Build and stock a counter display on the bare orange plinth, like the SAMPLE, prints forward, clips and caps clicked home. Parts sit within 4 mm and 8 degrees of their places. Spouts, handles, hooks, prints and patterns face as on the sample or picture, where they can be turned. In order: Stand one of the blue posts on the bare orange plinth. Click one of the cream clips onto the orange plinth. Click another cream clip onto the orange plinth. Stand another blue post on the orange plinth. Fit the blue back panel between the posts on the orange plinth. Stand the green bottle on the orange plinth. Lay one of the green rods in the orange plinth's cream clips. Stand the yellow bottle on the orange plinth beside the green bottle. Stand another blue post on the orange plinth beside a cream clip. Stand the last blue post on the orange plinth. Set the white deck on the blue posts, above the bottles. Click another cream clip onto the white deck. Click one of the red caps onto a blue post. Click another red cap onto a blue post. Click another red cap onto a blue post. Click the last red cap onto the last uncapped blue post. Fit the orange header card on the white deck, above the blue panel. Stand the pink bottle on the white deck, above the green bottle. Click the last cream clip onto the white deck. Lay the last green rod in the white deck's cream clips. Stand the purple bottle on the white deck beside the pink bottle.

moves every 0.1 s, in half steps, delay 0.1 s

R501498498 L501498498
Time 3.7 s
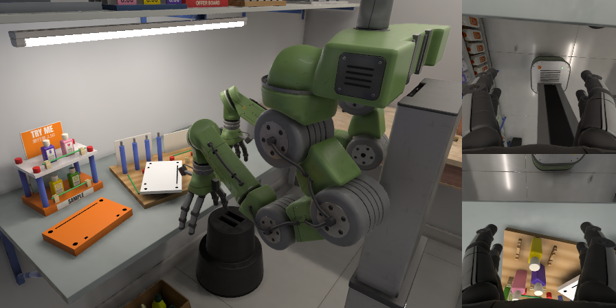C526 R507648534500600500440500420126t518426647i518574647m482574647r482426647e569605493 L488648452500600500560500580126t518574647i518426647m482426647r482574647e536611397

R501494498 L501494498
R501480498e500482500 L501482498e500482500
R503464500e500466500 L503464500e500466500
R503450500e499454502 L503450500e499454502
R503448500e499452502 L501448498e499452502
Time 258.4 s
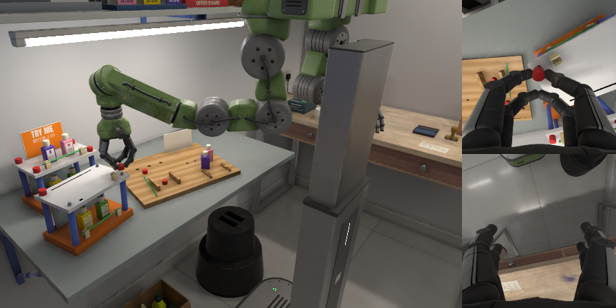C526 R664638621500600500440500580126t518426647i518574647m482574647r482426647e607594573 L419622482500600500415500447014t518514646i518484646m482494643r482505643e493582480

L498512499496500499500
L500516500
L501516498
L501514498
L501514498
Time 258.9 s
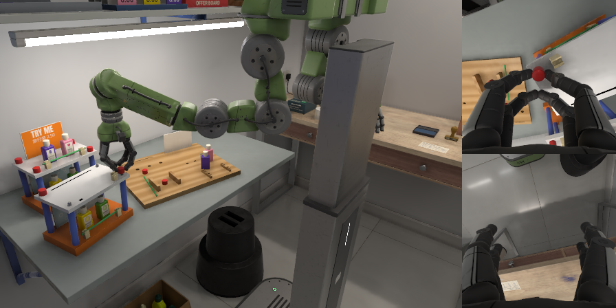C526 R664638621500600500440500580126t518426647i518574647m482574647r482426647e607594573 L419626482500600498415499447014t518514646i518484646m482494643r482505643e493585481

hold
L500502497
hold
hold
L501502498t500493498i500511497m500505498r500495498
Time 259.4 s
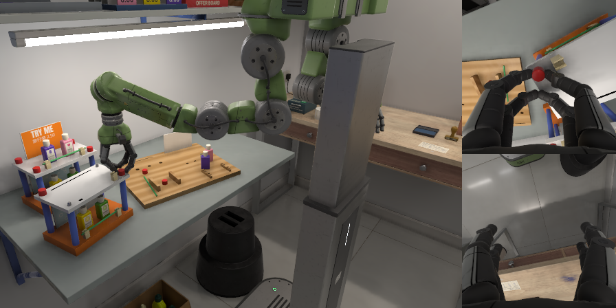C526 R664638621500600500440500580126t518426647i518574647m482574647r482426647e607594573 L419627482500600498416499447014t518514646i518484646m482494643r482505643e493585481

L501504498t500499500i500501500m500501500r500499500
Lt500501500i500499500m500499500r500501500
Lt500502500i500499500m500498500r500502500
Lt500502500i500498500m500498500r500502500
Lt500503500i500497500m500497500r500503500
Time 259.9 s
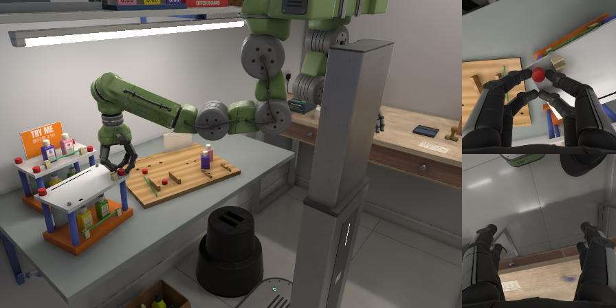C526 R664638621500600500440500580126t518426647i518574647m482574647r482426647e607594573 L419627482500600498415499447019t518517647i518482647m482491644r482507644e493586481

L501492498t500506499i500493499m500491501r500511501
L501484498t500505500i500492500m500489502r500512502
L501476498i500496500m500490502r500511502
L503472500i500501500m500493502r500507502
L503482500
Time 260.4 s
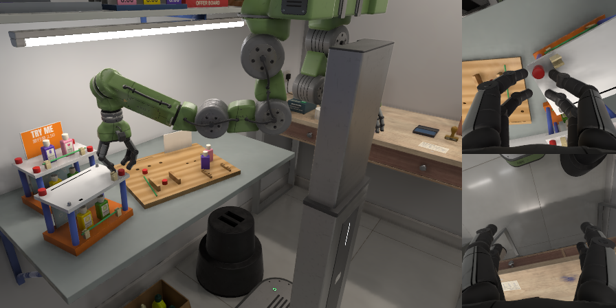C526 R664638621500600500440500580126t518426647i518574647m482574647r482426647e607594573 L419623482500600498415499447031t518522647i518475646m482480646r482520646e493583481

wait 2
Lr500501500
hold
L500498500
Lt500494500i500504500m500504500r500496500
L501500498
L501502498i500504500m500504500r500496500
